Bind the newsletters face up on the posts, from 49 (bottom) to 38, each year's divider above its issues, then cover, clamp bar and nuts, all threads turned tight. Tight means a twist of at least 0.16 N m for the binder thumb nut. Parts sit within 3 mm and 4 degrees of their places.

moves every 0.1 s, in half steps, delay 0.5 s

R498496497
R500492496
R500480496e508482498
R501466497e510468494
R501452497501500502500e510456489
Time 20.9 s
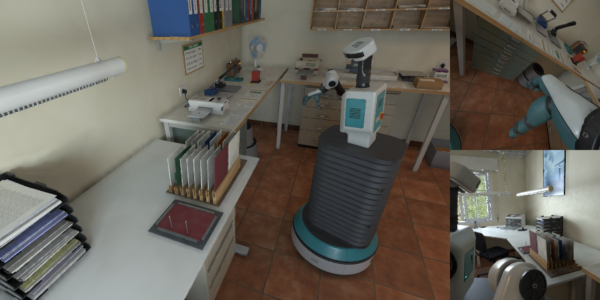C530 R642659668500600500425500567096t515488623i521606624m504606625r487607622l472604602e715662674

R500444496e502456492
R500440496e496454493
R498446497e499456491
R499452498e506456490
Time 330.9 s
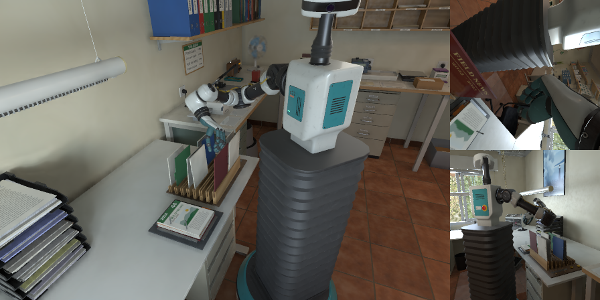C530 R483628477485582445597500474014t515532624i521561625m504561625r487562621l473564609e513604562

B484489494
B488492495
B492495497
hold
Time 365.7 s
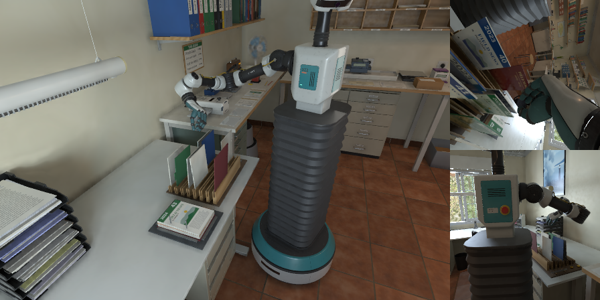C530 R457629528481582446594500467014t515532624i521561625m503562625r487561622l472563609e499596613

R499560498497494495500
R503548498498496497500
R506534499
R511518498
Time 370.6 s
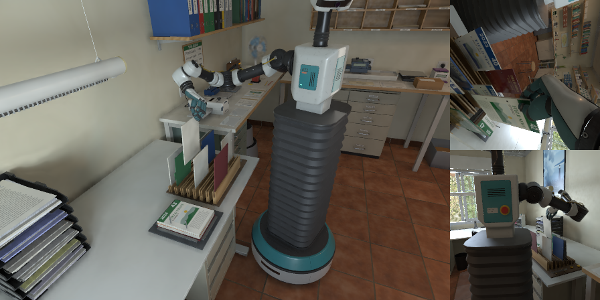C530 R459612527484582445597505478000t517540623i522553625m504552624r487550621l472551609e496593609

R597466452499508459500
R604490460503512454500
R601516466507518452500
R594540475512522453500t501530484i497479489m501492495r501496499
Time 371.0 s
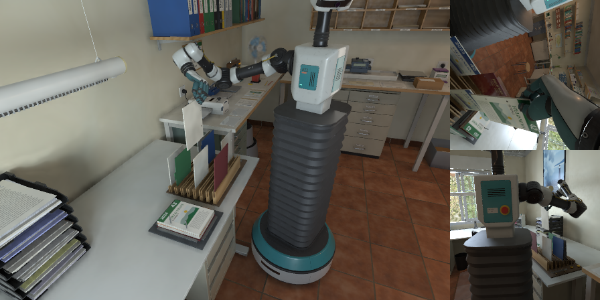C530 R465591523488582445597498477000t517540623i522554625m504552624r487550621l472551609e492588604

R583554483514522457500
R567550491512520465500
R548540495509516476500
R528522497505510485500
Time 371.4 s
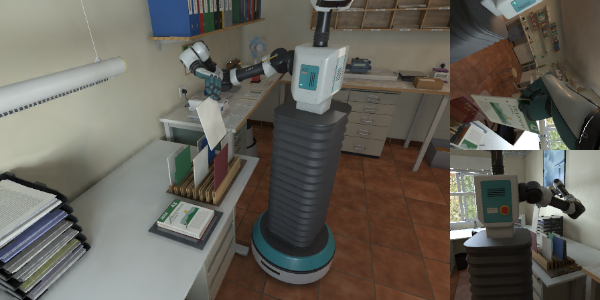C530 R484587515507584446591472470000t517540623i522554625m504552624r487550621l472551609e492590602

R514510496
hold
Rt500529485m501492496
hold
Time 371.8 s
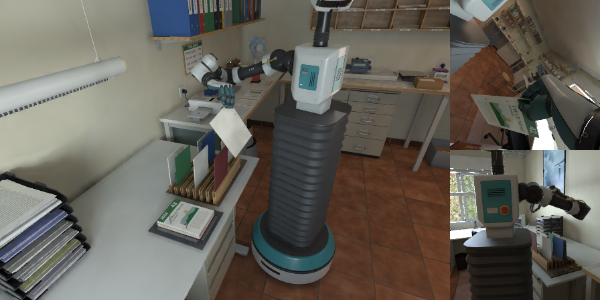C530 R500596512522584451576453455000t517540623i521554625m504552624r488549621l472551609e496591612

hold
hold
R503496498
R506494499
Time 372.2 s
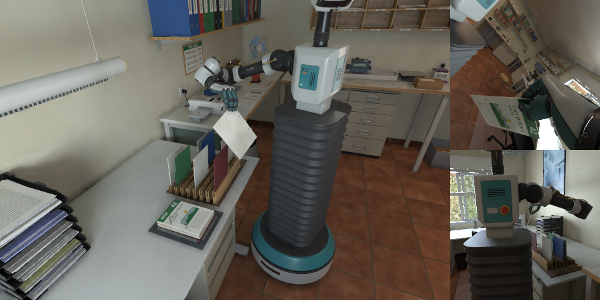C530 R502598512525584451572451452000t517540623i520554625m504552624r488549621l472551609e498589616

R509492499
R508494498
hold
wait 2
Rt499529485l501504499
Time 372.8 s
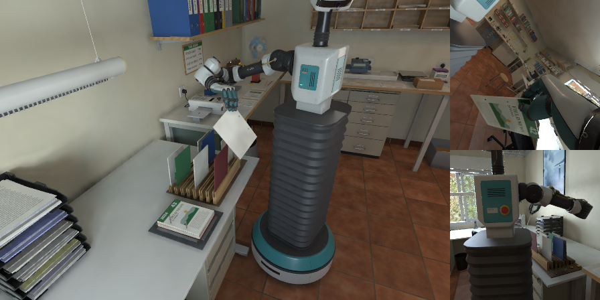C530 R503598512525584451572451452000t516540623i520554625m505552624r488549621l472551609e498589616

hold
hold
Rl501501500
hold
hold
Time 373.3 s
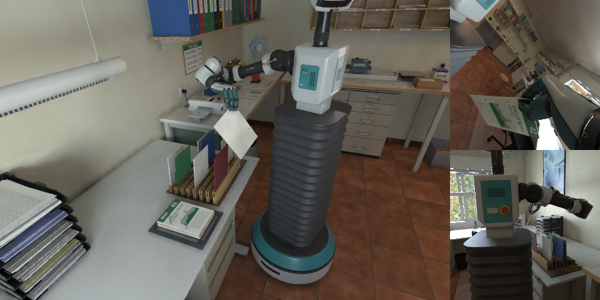C530 R503598512525584451572451452000t516540623i520554625m505552624r488549621l472551609e498588616

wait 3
B502503500
B510511500
B520523500
B529533500
B536541500
B538543500
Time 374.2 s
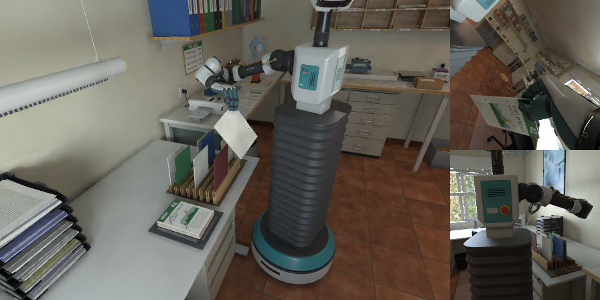C530 R503598512525584451572451452000t516540623i520554625m505552624r488549621l474555608e498588616

B537543500
B532537500
B525528500
B515516500
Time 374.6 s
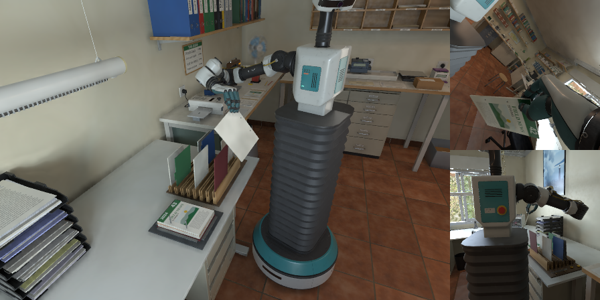C530 R505598503525584451572450452000t516540623i520554625m505552624r488549621l474555608e499590604

hold
B503500501
B507498503
B512498505
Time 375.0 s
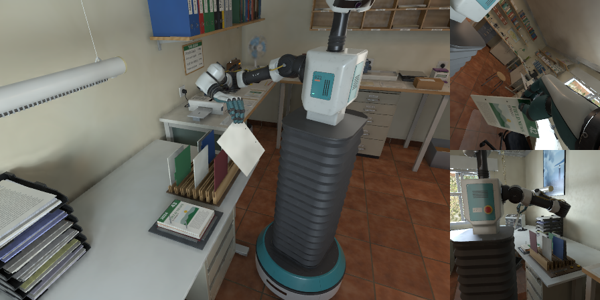C530 R508598476525584452572451452000t516540623i520554625m505552624r488549621l474555608e502588583

B516498507
B521498508
B525498509
B529498511
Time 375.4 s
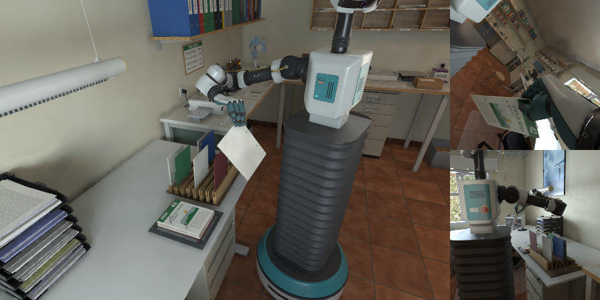C530 R508598472525584451573451452000t516540623i520554625m505552624r488549621l474555608e503586578

B532497513
B536497514
B539496515
B542496516
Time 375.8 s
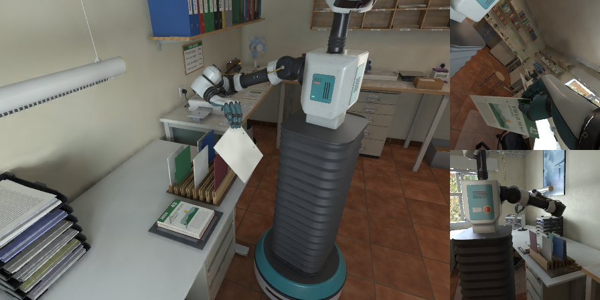C530 R505598466526584452573451453000t516540623i520554625m505552624r488549621l474555608e497589570

B545496518
B547496519
B549496519
B551496520
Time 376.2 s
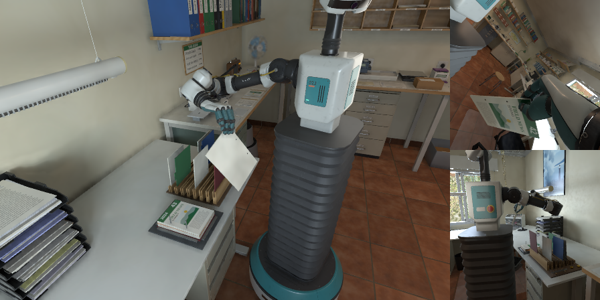C530 R497598454527584453575451456000t516540623i520554625m505552624r488549621l474555608e485588557

B552496520
B554495521
B554495521
B555495521
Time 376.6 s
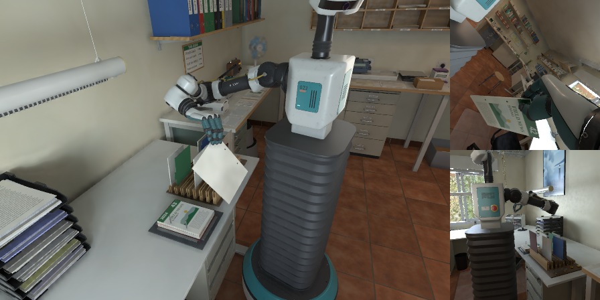C530 R486598435530584454577451460000t516540623i520554625m505552624r488549621l474555608e470588538

B554495521
B555495521
B554496521
B553496521
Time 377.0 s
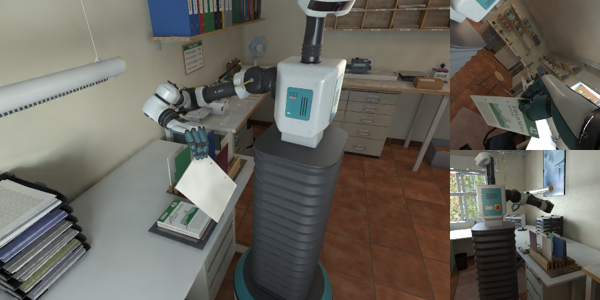C530 R476598412532584456579451464000t516540623i520554625m505552624r488549621l474555608e453588514

B550496520
B550495519
B547496518
B546496518
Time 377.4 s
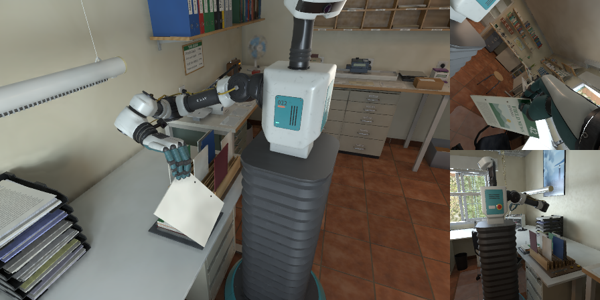C530 R465598388535584458581451469000t516540623i520554625m505552624r488549621l474555608e437588488

B542496517
B540496516
B537497514
B533497512
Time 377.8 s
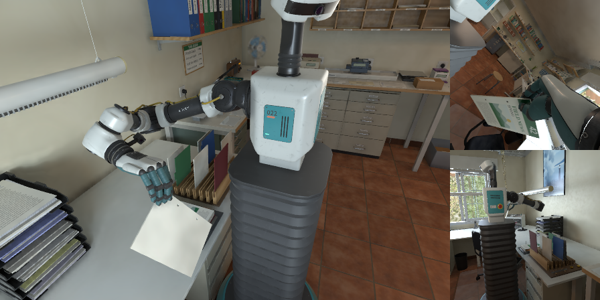C530 R458598364538584460583451474000t516540623i520554625m505552624r488549621l474555608e423588463

B529497511
B525498510
B521498509
B517498507
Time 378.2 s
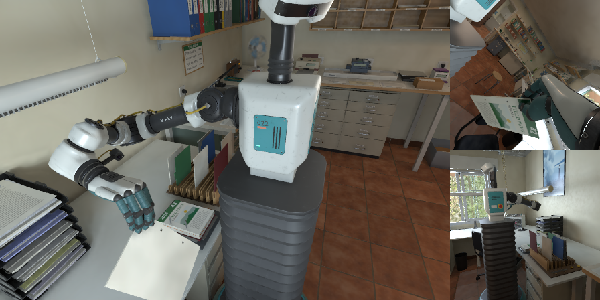C530 R452598344539584462584451478000t516540623i520554625m505552624r488549621l474555608e412588441

B513499505
B509499503
hold
hold
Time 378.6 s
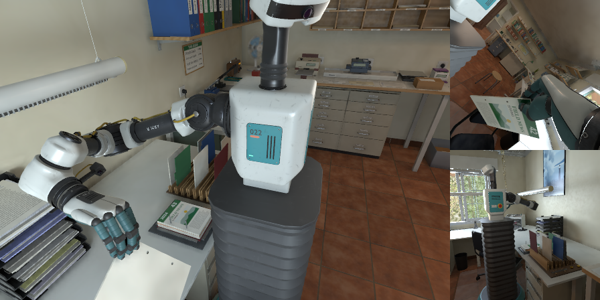C530 R448598330541584464585451481000t516540623i520554625m505552624r488549621l474555608e406588426

hold
hold
hold
hold
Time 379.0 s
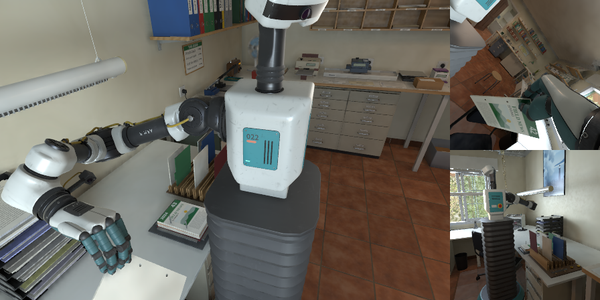C530 R447598323541584464585451482000t516540623i520554625m505552624r488549621l474555608e403588418

R497506502505502501500
R492516510514502504500
R483532522526506505500
R475544529536508509500
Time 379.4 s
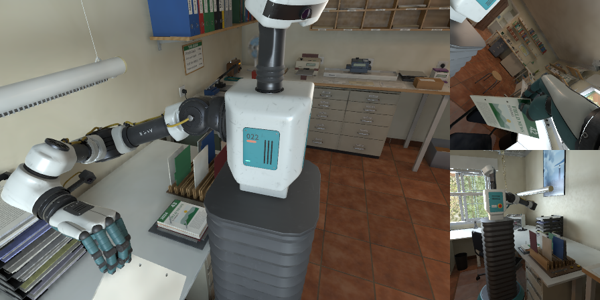C530 R447598324541584464585451483000t516540623i520554625m505552624r488549621l474555608e403588418

R463556540547512512500
R458562548552514513500
R455560554556516516500
R456556556556516516500
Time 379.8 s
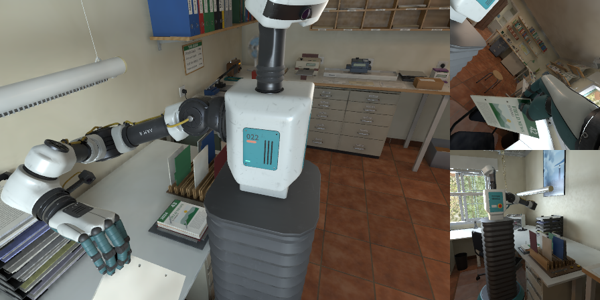C530 R446600325540585467585452480000t516540623i520554625m505552624r488549621l474555608e403588419

R454552560557518518500
R455548561557520518500
R455540561556520520500
R454536564554520521500
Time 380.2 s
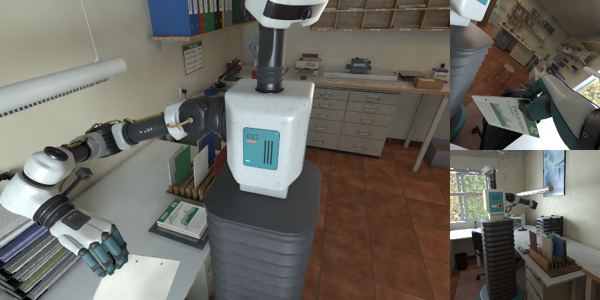C530 R439611333533594491586466462000t516540623i520554625m505552624r488549621l474555608e402585422

R456530563553520522500
R457526565551522523500
R457520565552522525500
R457518565552522525500
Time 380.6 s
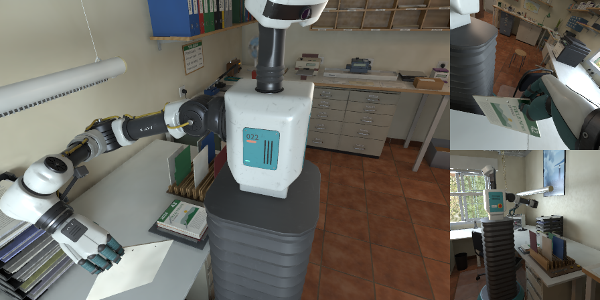C530 R430622346524594524582493443000t516540623i520554625m505552624r488549621l474555608e402583425

R462520562550524522500
R468526560547528516500
R479540559542534508500
R491556559539538500500
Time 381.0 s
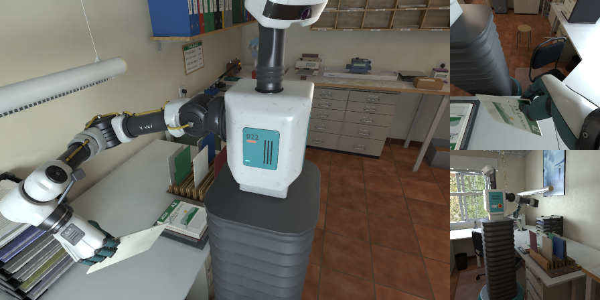C530 R420629360517583553572527436000t515540623i520554625m505552624r488549621l474555608e402580427

R499570561538542494500
R505578564536544490500
R509580571533546490500
R512578579534548491500
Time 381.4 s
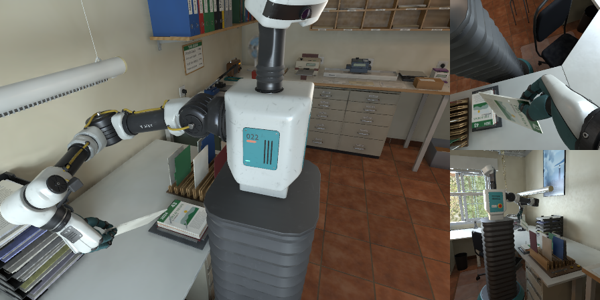C530 R412633374518563576555557439000t515540623i520553625m505551624r488549621l474555608e402578428

R512574583536548495500
R513570590539546495500
R513566597540546497500
R513560601541544499500
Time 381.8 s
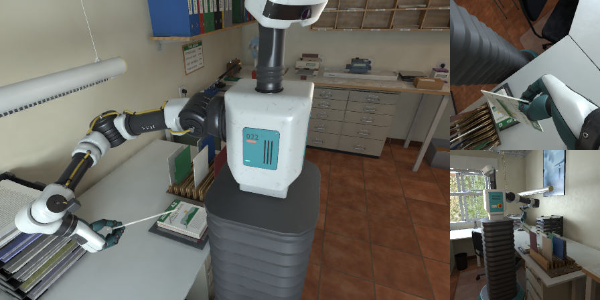C530 R412645386542541581540571443000t515539623i520553625m505551624r488549621l474555608e404581432

R515554607540544502500
R517550615542542501500
R516542621544540504500
R517536620542538505500
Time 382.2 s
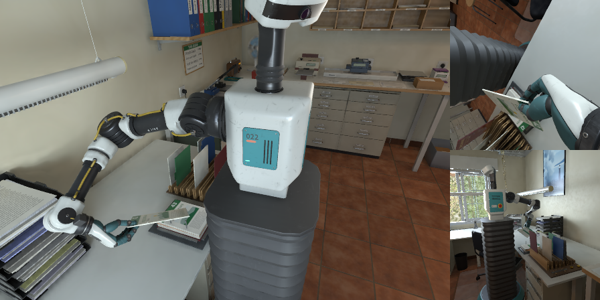C530 R415660402569519570527583451000t515539623i520553625m505551623r488549621l474555608e407585437

R514528606536532506500
R512524588529526506500
R508520558521516504500
R506516534513508502500
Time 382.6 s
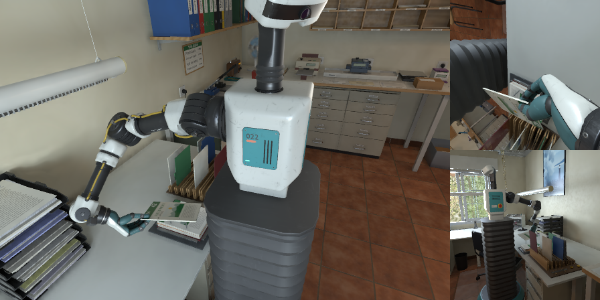C530 R418671422587502549515594469000t515539624i520553625m505551623r488549621l474555608e411588444

R504512511
R503506501503500501500
hold
hold
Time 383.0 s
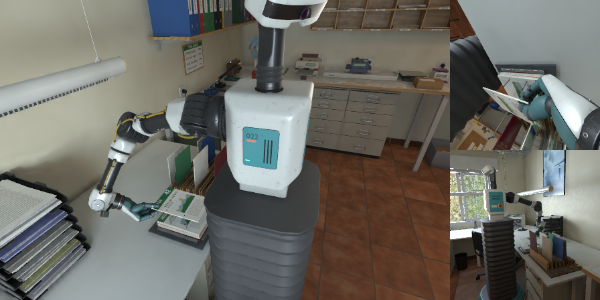C530 R421678443596495527507599491000t515539624i520553625m505551623r488549621l474555608e415589451

R503496498
hold
hold
hold
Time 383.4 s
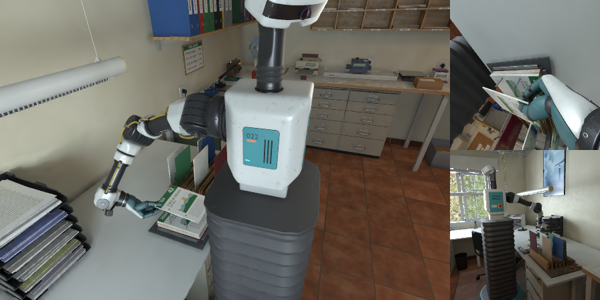C530 R422682447597495523506600497000t515539624i520553625m505551623r488549621l474555608e418594452

hold
R502492496
hold
hold
R502494496
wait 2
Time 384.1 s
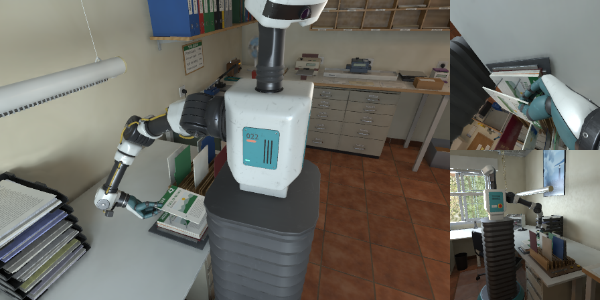C530 R422682447597495523506600497000t515539624i520553625m505551623r488549621l474555608e418594452

R502498499499502498500
R499500498498504497500
R501504497497504495500
R501506497497504495500
R503506498497504495500
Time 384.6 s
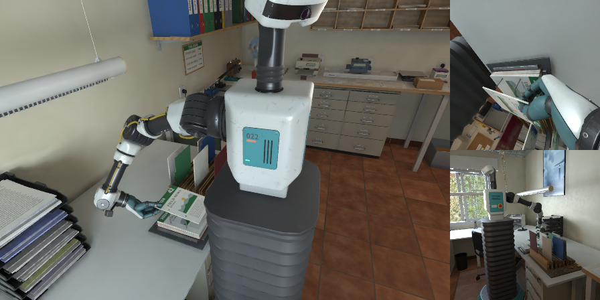C530 R422681447597495523506600497000t515539624i520553625m505551623r488549621l474555608e418593452

R504502495497504495500
hold
hold
hold
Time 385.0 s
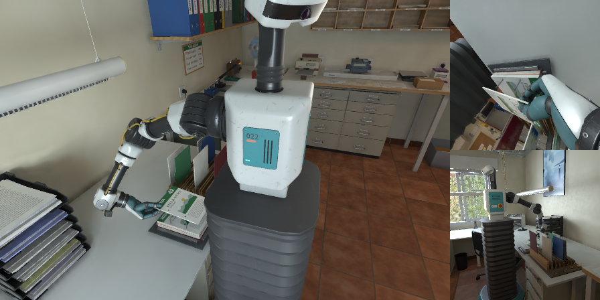C530 R421683447598494521508600495000t515539624i520553625m505551623r488549621l474555608e419596452

hold
R503496498
hold
hold
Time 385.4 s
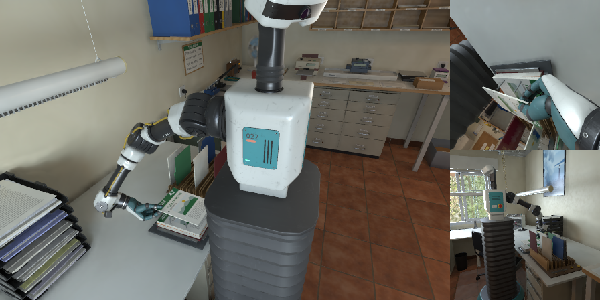C530 R422684447598491519510599493000t515539624i520553625m505551623r488549621l474555608e421600451

hold
R502496499
R502498499
R502502499
R501506497500502500500
R502510499
R502512499501500502500
R503514498
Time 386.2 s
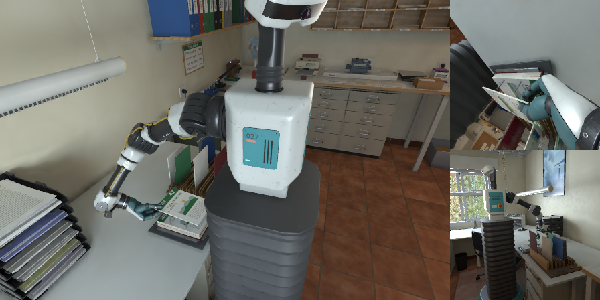C530 R422684447598491519510599493000t515539624i520553625m505551623r488549621l474555608e421601451

R502514496
R503512498501500502500
R505510497502500503500
R503506498
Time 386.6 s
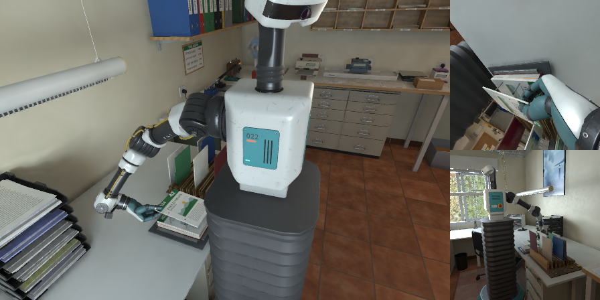C530 R421686447598492518510599493000t515539624i520553625m505551623r488549621l474555608e422604450

R505502497502500503500
R505500497
hold
hold
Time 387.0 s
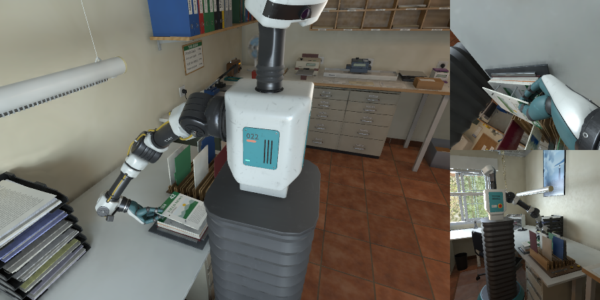C530 R421690447598493518509599493000t515539624i520553625m505551624r488549621l474555608e424608447

hold
R503498498499498503500
R502500496500498507500
R501500497500498512500
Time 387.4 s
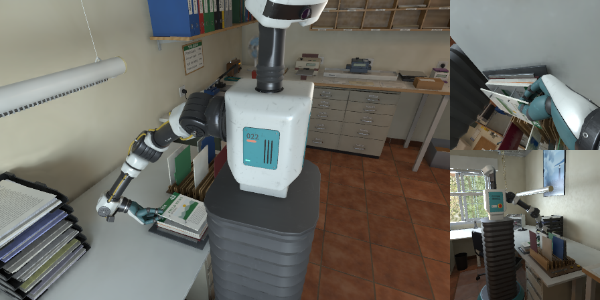C530 R421691447598495518506600494000t515538624i520552624m505550624r488549621l474555608e424608448

R501500497500500516500
R501502497498498520500
R502500496496498521500
R502500496494498522500
R504498495495498519500
